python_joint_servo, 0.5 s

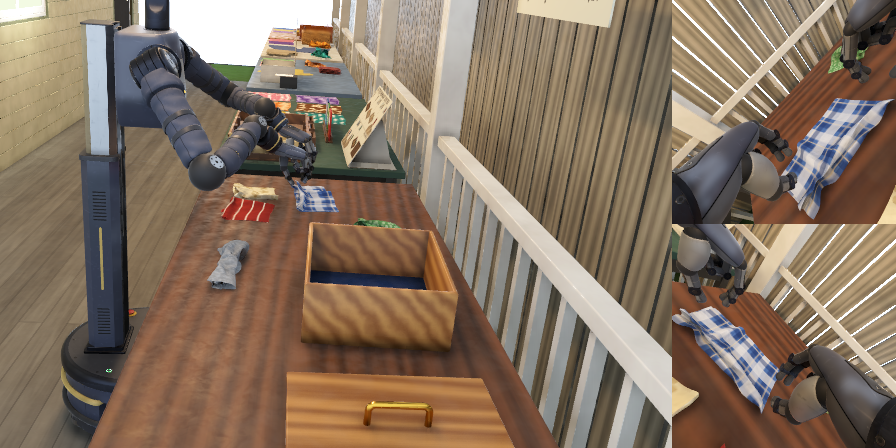R joints 34 40 -60 127 9 -75 54, 479 -92 97, 23 4 -97, 93 28 23, 23, tips 15 28 124, 23 65 125, 6 66 125, -10 40 66, -21 39 60. L joints 46 47 -70 122 17 -63 57, 508 110 97, 22 -5 -97, -91 35 -23, 23, tips 15 -28 124, 24 -66 126, 7 -66 125, -10 -40 66, -21 -39 60. Torso joints 696. Base. Camera 325 -2143 686, 13 93 -33, 99 -11 8
right.servo_j([0.586, 0.696, -1.039, 2.215, 0.161, -1.301, 0.944])
right.gripper.move(0.023)
right.move_thumb(0.015, 0.028, 0.124)
right.move_index(0.023, 0.065, 0.125)
right.move_middle(0.006, 0.066, 0.125)
right.move_ring(-0.010, 0.040, 0.066)
right.move_little(-0.021, 0.039, 0.060)
left.servo_j([0.805, 0.820, -1.221, 2.131, 0.300, -1.095, 0.994])
left.gripper.move(0.023)
left.move_thumb(0.015, -0.028, 0.124)
left.move_index(0.024, -0.066, 0.126)
left.move_middle(0.007, -0.066, 0.125)
left.move_ring(-0.010, -0.040, 0.066)
left.move_little(-0.021, -0.039, 0.060)
torso.move(0.696)
base.move(0.000, 0.000, 0.000)

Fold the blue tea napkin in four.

right.servo_j([0.795, 0.747, -1.059, 2.132, 0.647, -1.179, 0.601])
right.gripper.move(0.022)
right.move_little(-0.021, 0.039, 0.059)
left.servo_j([1.060, 0.838, -1.285, 1.910, 0.924, -0.900, 0.419])
left.move_thumb(0.015, -0.028, 0.125)
left.move_little(-0.021, -0.039, 0.059)
